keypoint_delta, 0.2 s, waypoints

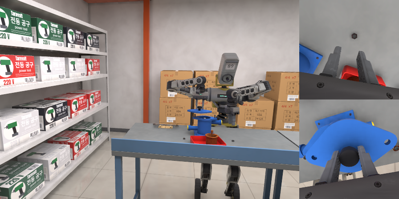R 383 332 1574, 0 100 0, -98 0 21, 33. L 582 411 1437, 7 100 1, 17 0 -99, 31. Base. Camera 1384, 0 17 99, 100 -1 0

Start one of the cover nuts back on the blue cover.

R534501499467500508532500493 L516529490500500502476500495 B500500500
